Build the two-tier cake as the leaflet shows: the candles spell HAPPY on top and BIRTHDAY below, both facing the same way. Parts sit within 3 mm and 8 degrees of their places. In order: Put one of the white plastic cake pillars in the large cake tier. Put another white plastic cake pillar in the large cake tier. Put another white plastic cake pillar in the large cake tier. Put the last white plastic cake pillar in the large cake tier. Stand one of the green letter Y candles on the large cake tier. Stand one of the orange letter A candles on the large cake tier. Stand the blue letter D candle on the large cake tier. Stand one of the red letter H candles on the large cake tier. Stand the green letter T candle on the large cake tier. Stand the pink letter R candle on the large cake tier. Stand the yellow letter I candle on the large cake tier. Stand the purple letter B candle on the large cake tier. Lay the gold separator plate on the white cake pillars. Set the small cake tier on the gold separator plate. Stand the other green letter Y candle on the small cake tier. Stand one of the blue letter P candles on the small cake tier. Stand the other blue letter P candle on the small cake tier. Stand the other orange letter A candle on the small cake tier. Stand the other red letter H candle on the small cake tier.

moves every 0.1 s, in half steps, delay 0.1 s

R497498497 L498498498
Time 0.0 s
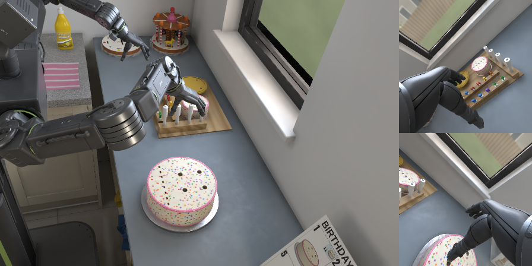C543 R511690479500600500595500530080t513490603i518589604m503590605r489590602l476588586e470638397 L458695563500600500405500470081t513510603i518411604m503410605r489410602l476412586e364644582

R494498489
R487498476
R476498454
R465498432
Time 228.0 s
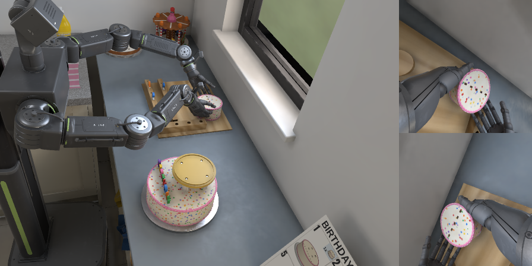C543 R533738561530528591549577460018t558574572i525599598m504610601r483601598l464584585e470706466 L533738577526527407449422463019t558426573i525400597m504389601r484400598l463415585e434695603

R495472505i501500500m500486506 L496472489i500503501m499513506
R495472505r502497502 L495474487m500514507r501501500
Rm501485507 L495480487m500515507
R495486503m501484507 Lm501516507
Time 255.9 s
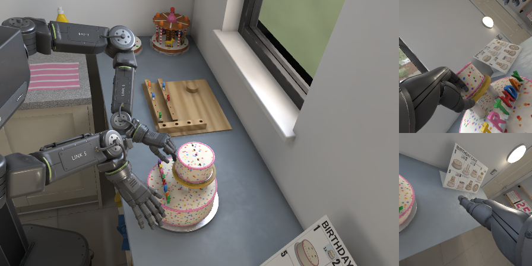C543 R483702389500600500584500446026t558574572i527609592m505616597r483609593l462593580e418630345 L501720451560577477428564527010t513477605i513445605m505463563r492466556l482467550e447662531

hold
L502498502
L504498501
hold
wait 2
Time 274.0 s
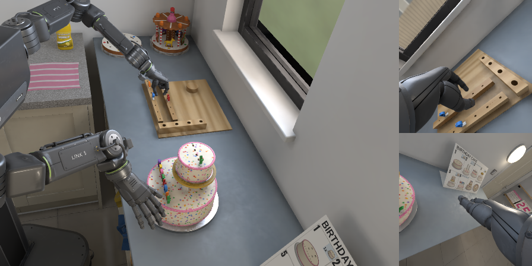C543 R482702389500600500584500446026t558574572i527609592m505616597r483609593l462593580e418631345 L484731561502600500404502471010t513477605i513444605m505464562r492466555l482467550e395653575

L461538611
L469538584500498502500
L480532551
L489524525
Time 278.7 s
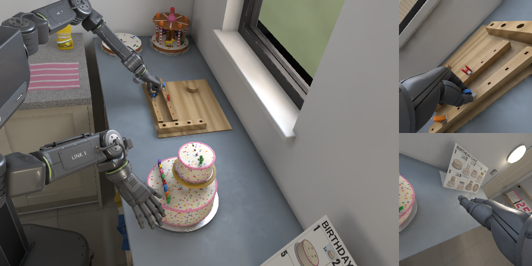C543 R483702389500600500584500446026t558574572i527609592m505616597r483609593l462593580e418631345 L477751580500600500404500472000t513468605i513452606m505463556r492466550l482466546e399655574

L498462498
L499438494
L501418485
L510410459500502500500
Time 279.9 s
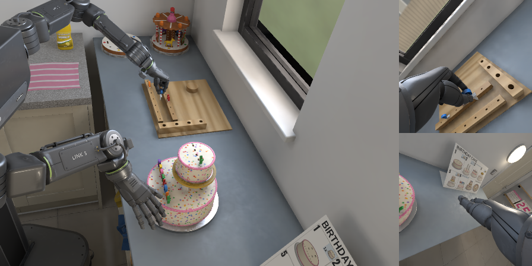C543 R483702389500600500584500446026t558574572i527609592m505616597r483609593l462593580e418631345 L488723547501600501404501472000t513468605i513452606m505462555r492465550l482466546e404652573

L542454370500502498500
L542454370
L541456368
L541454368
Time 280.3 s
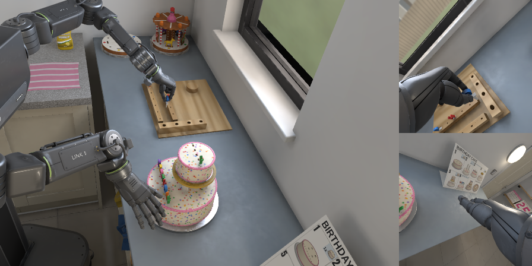C543 R483702389500600500584500446026t558574572i527609592m505616597r483609593l462593580e418631345 L495716526501600501404502473000t513468605i513452606m505462555r492465550l482466546e418650566

L539454369e595482426
L540454371500500498500e591480421
L540454371e589478411
L540454371500502498500e582478407
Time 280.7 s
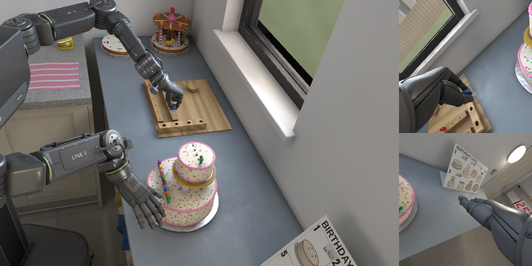C543 R483702389500600500584500446026t558574572i527609592m505616597r483609593l462593580e418631345 L502709504502600501404502473000t513468605i513452606m505462555r492465550l482466546e433647554

L539454369500502498500e578470397
L539454369e572450386
L540454371e564442378
L540454371e554438370
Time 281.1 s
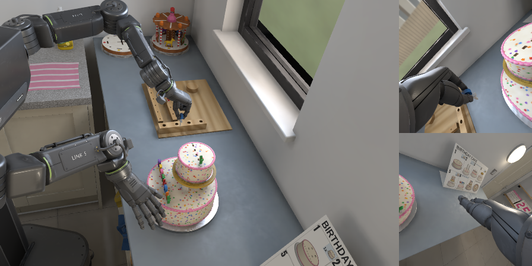C543 R483702389500600500584500446026t558574572i527609592m505616597r483609593l462593580e418631345 L509702483502600500404502473000t513468605i513452606m505462555r492465550l482466546e445640536

L540452373499500496500e545452368
L542452372
L540454373e530482363
L538462375e519486361
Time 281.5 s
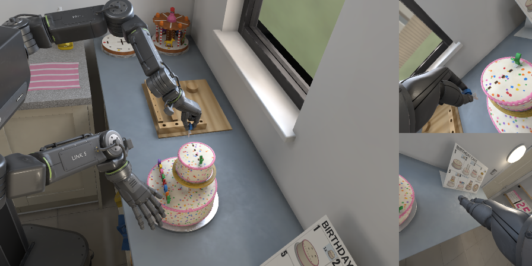C543 R483702389500600500584500446026t558574572i527609592m505616597r483609593l462593580e418631345 L517694462503600501404503473000t513468605i513452606m505462555r492465550l482466546e452634515

L536472382500502498500e511496363
L526498411e507514392
L514524444e507532429
L507532476e505530464
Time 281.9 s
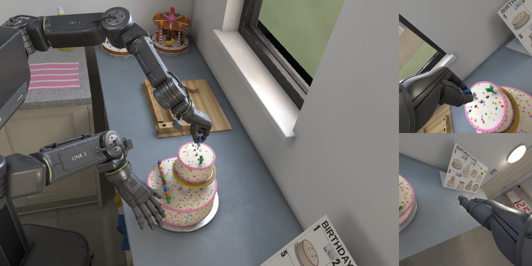C543 R482702388500600500584500446026t558574572i527609592m505616597r483609593l462593580e418631345 L522691443503600501404503474000t513468605i513452606m505462555r492465550l482466546e453634497

L503524495499500496500
hold
hold
L497500503500500500500
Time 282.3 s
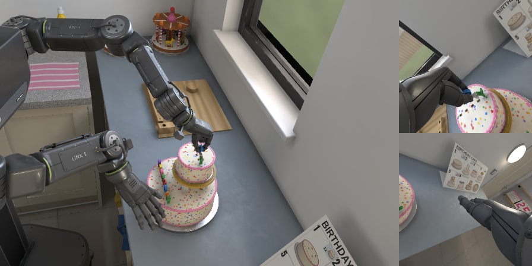C543 R483702389500600500584500446026t558574572i527609592m505616597r483609593l462593580e418630345 L523695441504600501404504474000t513468605i513452606m505462555r492465550l482466546e453636495

hold
hold
hold
hold
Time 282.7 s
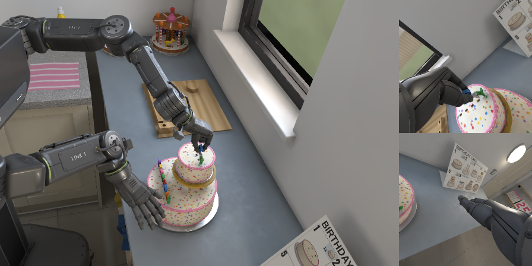C543 R482702388500600500584500446026t558574572i527609592m505616597r483609593l462593580e418630345 L523695441504600501404504474000t513468605i513452606m505462555r492465550l482466546e453636495

L497494503504500501500
L496488501509498502500
L496482501517498504500
L494482501522496506500
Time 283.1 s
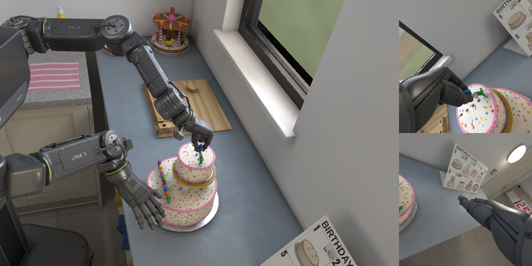C543 R482702389500600500584500446026t558574572i527609592m505616597r483609593l462593580e418630345 L523694442503600504404504473000t513468605i513452606m505462555r492465550l482466546e453636493

L494494501519498504500
L496508501515498503500
L497516503
L497514503
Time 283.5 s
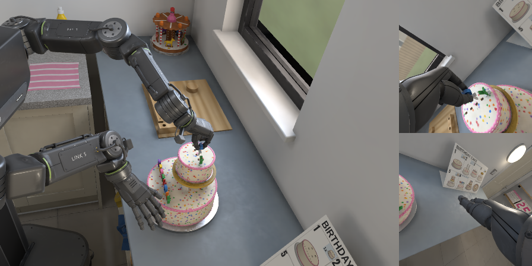C543 R482702388500600500584500446026t558574572i527609592m505616597r483609593l462593580e418630345 L523694442501599514404505473000t513468605i513452606m505462555r492465550l482466546e452637488

hold
hold
hold
hold
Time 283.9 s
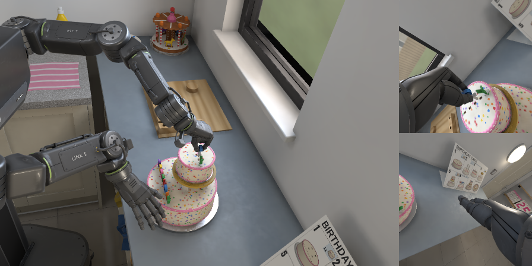C543 R482702388500600500584500446026t558574572i527609592m505616597r483609593l462593580e418630345 L523695442501599515404505473000t513468605i513452606m505462555r492465550l482466546e453637488

hold
hold
L497500507
hold
L495500507
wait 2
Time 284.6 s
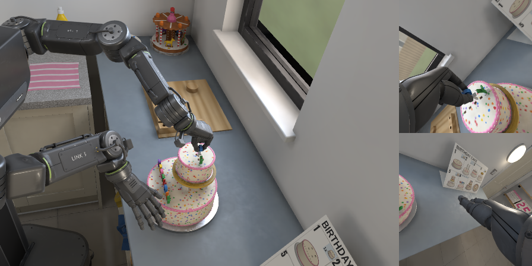C543 R482702388500600500584500446026t558574572i527609592m505616597r483609593l462593580e418630345 L523695442501599515404505472000t513468605i513452606m505462555r492465550l482466546e453637489

L497498503
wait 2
L498498502496500499500
L497498503491500496500
L497498505482498494500
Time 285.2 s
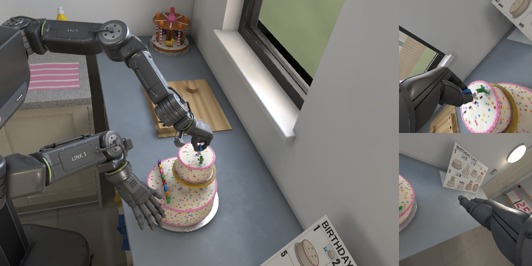C543 R482702388500600500584500446026t558574572i527609592m505616597r483609593l462593580e418630345 L523695442501599513404505472000t513468605i513452606m505462555r492465550l482466546e453637490

L497500505477498491500
L497502505480498492500
L497506503484498493500
L497510503
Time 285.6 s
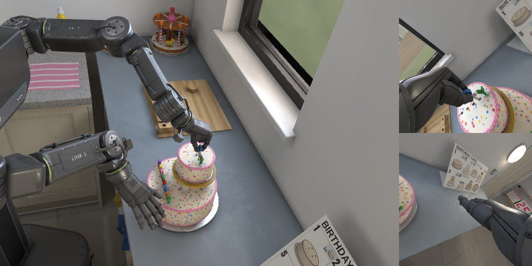C543 R482702389500600500584500446026t558574572i527609592m505616597r483609593l462593580e418630345 L523696442506600503405506471000t513468605i513452606m505462555r492465550l482466546e453637495

L498514502
L498512502
hold
hold
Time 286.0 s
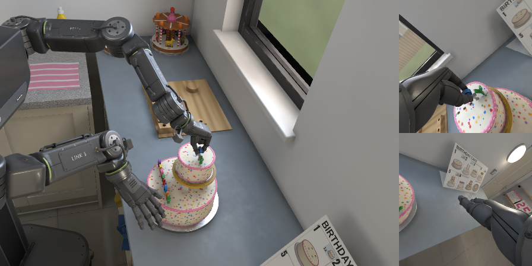C543 R483702388500600500584500446026t558574572i527609592m505616597r483609593l462593580e418630345 L523698442506600501405506470000t513468605i513452606m505462555r492465550l482466546e454638496

hold
hold
L496504501
L496512501
L496518501
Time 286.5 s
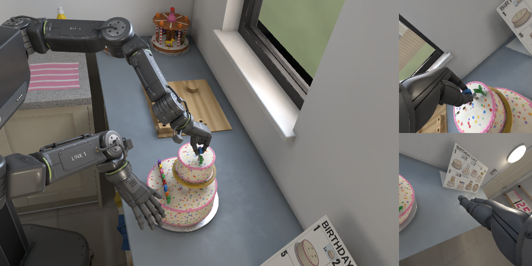C543 R482702389500600500584500446026t558574572i527609592m505616597r483609593l462593580e418630345 L523699442506600501405506470000t513468605i513452606m505462555r492465550l482466546e454638496

L497518503t501494498i501506498l500500499
L497516503t500498499i500502499l500500499
L497512503t500501500i500499500l500500501e499504494
Lt500501500i500499500l500500501
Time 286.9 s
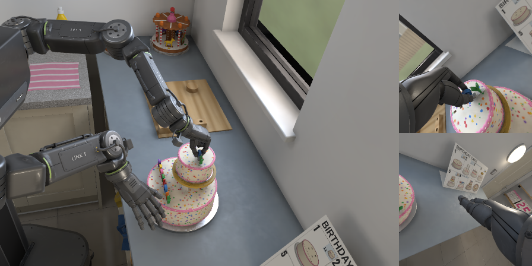C543 R483702388500600500584500446026t558574572i527609592m505616597r483609593l462593580e418630345 L523702442506600501405506470000t513469605i513451606m505462555r492465549l482466545e454640496

Lt500502500i500498500
Lt500502500i500497500
Lt500505500i499495500m500500501r500500501
Lt500507499i499493499m500500502r500501503l500500501
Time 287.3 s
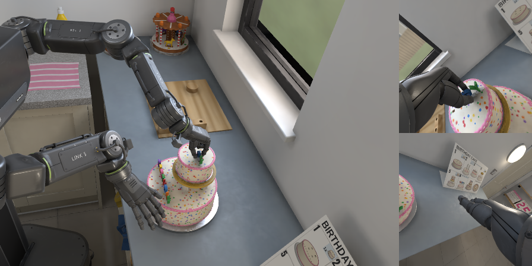C543 R482702388500600500584500446026t558574572i527609592m505616597r483609593l462593580e418631345 L523702442506600501405506470003t512471605i513449606m505462555r492465550l482466546e454639495

Li499495499r500501504
Li500498499m500502504r500501504l500500501
Lt500501500m500501503r500500503l500500501
Lm500501503l501501503
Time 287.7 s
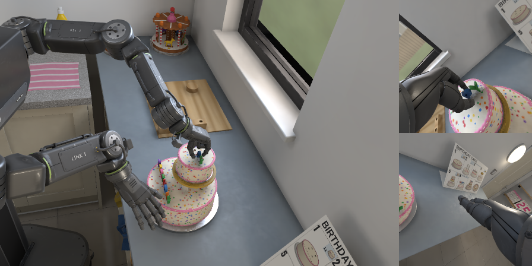C543 R482702388500600500584500446026t558574572i527609592m505616597r483609593l462593580e418631345 L523702442506600501405506470011t512477604i513444605m505463559r492467554l482466547e454639495

Lm500500502
L497488505m500500502r500500501
L495472507
L492466530
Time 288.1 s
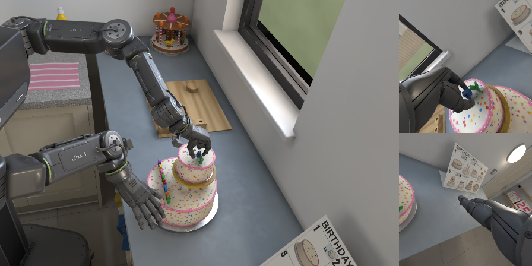C543 R483702388500600500584500446026t558574572i527609592m505616597r483609593l462593580e418631345 L523701442506600501405506470010t512477605i513444605m505464561r492466555l482467550e454639496

L483476565
L474496600e494482595
L469514623498500502500e488486613
L468526636e481492619
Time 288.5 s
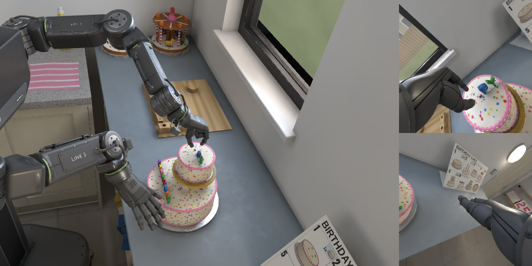C543 R482702388500600500584500446026t558574572i527609592m505616597r483609593l462593580e418631345 L520699455507600501405506470010t512477605i513444605m505464562r492466556l482467550e453635509

L466532638e474498616
L466534638
L466536636500500502500
L466536636501500504500
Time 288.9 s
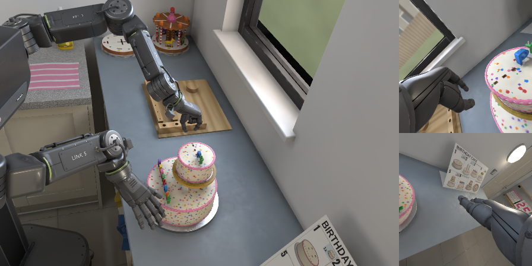C543 R483702389500600500584500446026t558574572i527609592m505616597r483609593l462593580e418631345 L515705478506600500405505470010t512477605i513444605m505464562r492466556l482467550e447635529

L466534636
L466534636
L466534636500500502500
L466534634
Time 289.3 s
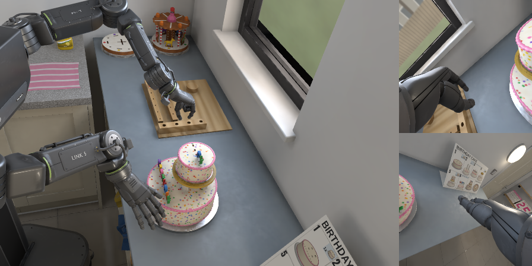C543 R483702389500600500584500446026t558574572i527609592m505616597r483609593l462593580e418631345 L510710501504600500405504471010t512477605i513444605m505464562r492466556l482467550e438639547

L466536634500500502500e426540585
L466536634e425544578
L466534636500500502500
L466534636
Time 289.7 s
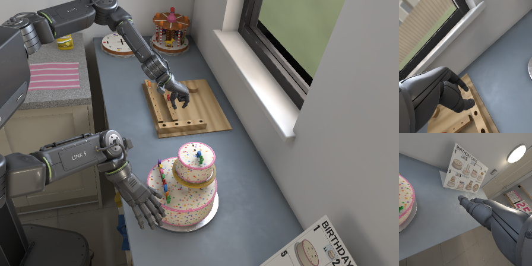C543 R483702389500600500584500446026t558574572i527609592m505616597r483609593l462593580e418630345 L505716523503600500404503471010t512477605i513444605m505464562r492466556l482467550e425645561

L466534636500500502500
L466534636
L466532634
L466532634502500502500
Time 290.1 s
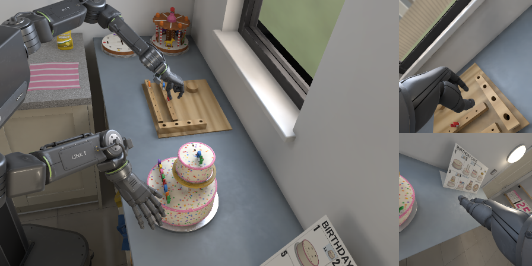C543 R482702389500600500584500446026t558574572i527609592m505616597r483609593l462593580e418630345 L500722546502600500404502471010t512477605i513444605m505464562r492466556l482467550e413649569

L468532634
L466534636
L466534636500500502500
L466532634
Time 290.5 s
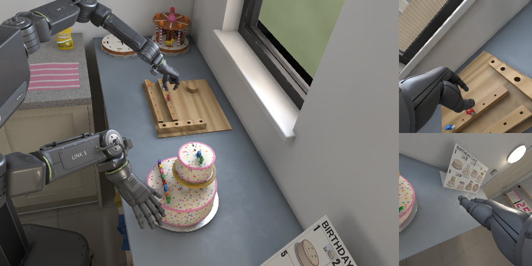C543 R483702389500600500584500446026t558574572i527609592m505616597r483609593l462593580e418630345 L495728568501600500404501471010t512477605i513444605m505464562r492466556l482467550e405651573

L468532634
L468532634
L469530631
L472530615502498500500
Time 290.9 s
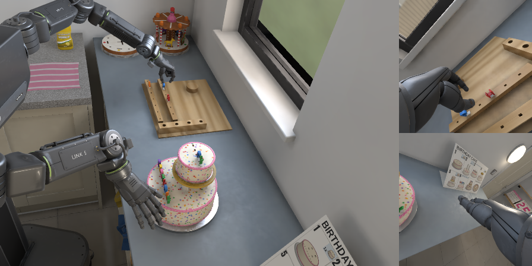C543 R482702389500600500584500446026t558574572i527609592m505616597r483609593l462593580e418630345 L490734590500600499404500471010t512477605i513444605m505464562r492466556l482467550e403653573

L480532586
L485530554
L493522526502500500500
L496512509
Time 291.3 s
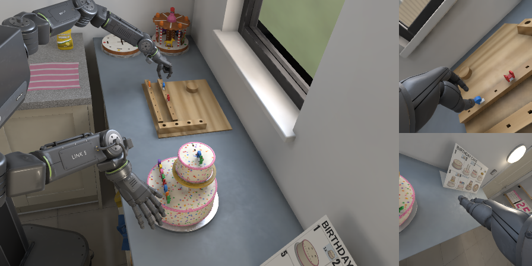C543 R483702389500600500584500446026t558574572i527609592m505616597r483609593l462593580e418630345 L487740602500600500404500471010t512477605i513444605m505464562r492466556l482467550e406656572

hold
hold
hold
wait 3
L497496495
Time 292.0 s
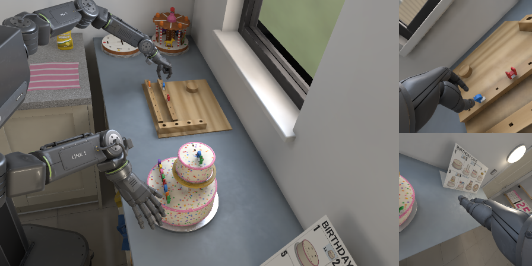C543 R483702389500600500584500446026t558574572i527609592m505616597r483609593l462593580e418630345 L487740602500600500404500471010t512477605i513444605m505464562r492466556l482467550e407657572

L496496493
hold
hold
hold
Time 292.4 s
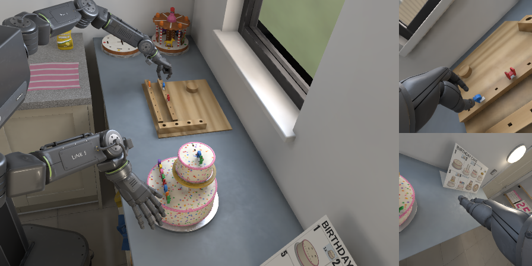C543 R483702389500600500584500446026t558574572i527609592m505616597r483609593l462593580e418630345 L487740602500600500404500471010t512477605i513444605m505464562r492466556l482467550e406656572

hold
L499514494500502500500t500498500
L499534494500504500500t501494499i501505499m500500499r500500499l500500499
L499550494500506500500t500498500i500501500m500500501r499500500l500501500
L499554496t500498500i500502500r500500499
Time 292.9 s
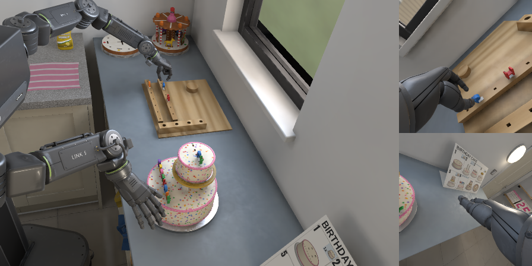C543 R482702389500600500584500446026t558574572i527609592m505616597r483609593l462593580e418630345 L487744601500600500404500472006t513474604i513446605m505464561r492466555l482467549e408659570

L497542497t500496499i500504499m500500499r500499498l500500499
L497526497500500500500t500496500i500503500m500499500r500500501l500500501
L496512499i500503500r500500501l500500501
Lt500498501
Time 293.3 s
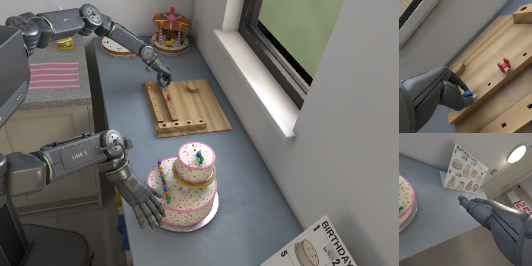C543 R483702389500600500584500446026t558574572i527609592m505616597r483609593l462593580e418630345 L487751601500600500404500473002t513471604i513449605m505464561r492466555l482467549e410664569

Lt500497500i500503500m500500501
Lt500496500
Lt500495500i501503501
Lt500497499i500502499
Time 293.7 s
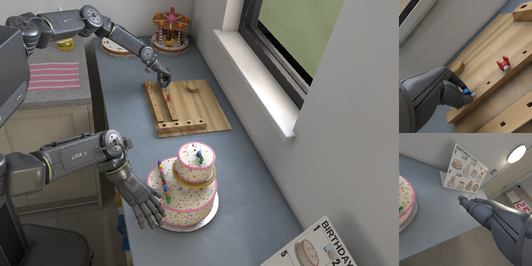C543 R483702389500600500584500446026t558574572i527609592m505616597r483609593l462593580e418630345 L487751601500600500404500473000t513469605i513450605m505463562r492466556l482467550e411664569

Lt501495498i501505498m500500498r500500498l500500498
Lm500500497l501500498
Lt500492498i501507498r500500497
Lm500500497l501500498
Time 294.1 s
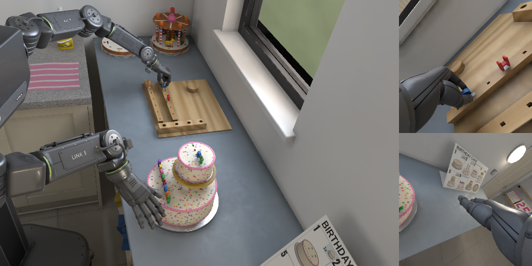C543 R483702389500600500584500446026t558574572i527609592m505616597r483609593l462593580e418630345 L487751601500600500404500473000t513468604i514451605m505463560r492466554l482467549e411664569

L497496497m500500497r500500498
Lt501493498r500500498l500500498
hold
Lm500500498r500499498l500499499
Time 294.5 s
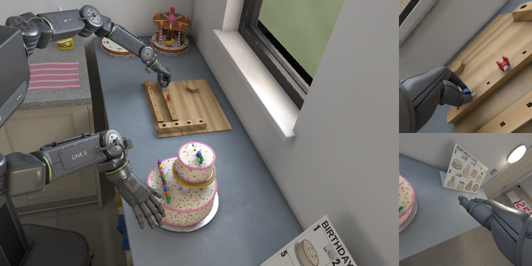C543 R482702389500600500584500446026t558574572i527609592m505616597r483609593l462593580e418630345 L487751601500600500404500473000t513467605i513451605m505463557r492466552l482467547e411664569

L500488498
L500470498
L499448496
L498426492
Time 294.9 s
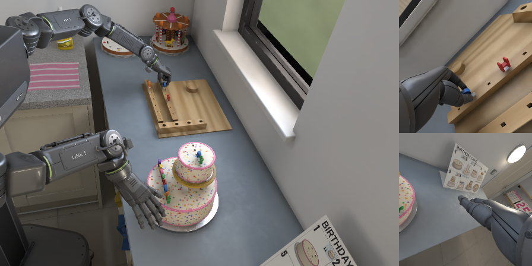C543 R483702389500600500584500446026t558574572i527609592m505616597r483609593l462593580e418630345 L487749601500600500404500473000t513467605i513451605m506463556r492466550l482466546e409661570

L502414471r500499499l500499499
L507410439
L515418409
L523432387
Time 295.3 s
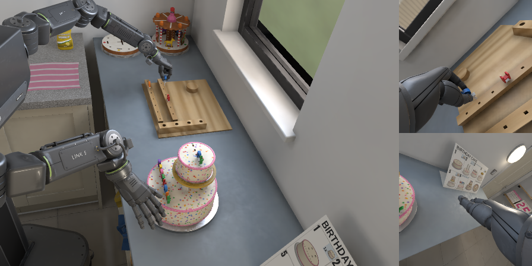C543 R482702389500600500584500446026t558574572i527609592m505616597r483609593l462593580e418630345 L488736596500600500404500473000t513467605i513451605m506463556r492465550l482466545e403653573

L528444373502500498500
L529452369
L528454365
L528456365
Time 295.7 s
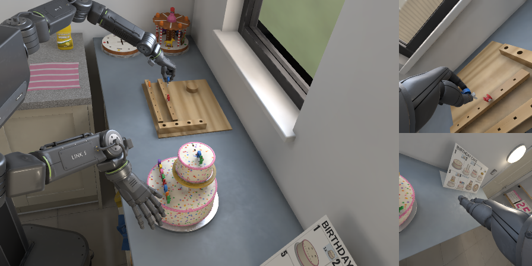C543 R483702389500600500584500446026t558574572i527609592m505616597r483609593l462593580e418630345 L493727575500600500404500473000t513467605i513451605m506463556r492465549l482465545e402652574

L528456365
L528456365500502498500
L528456363
L528458363e565486472
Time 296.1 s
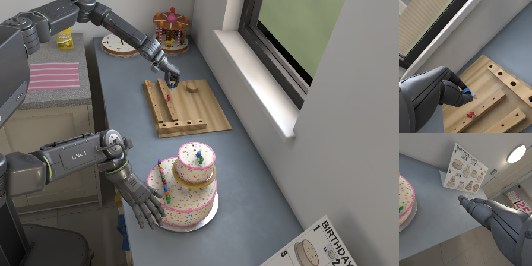C543 R483702389500600500584500446026t558574572i527609592m505616597r483609593l462593580e418630345 L498720553501600500404501474000t513467605i513451605m506463556r492465549l482465545e409651571

L528458363e570484464
L526458365500500498500e574480455
L526458365
L526456365
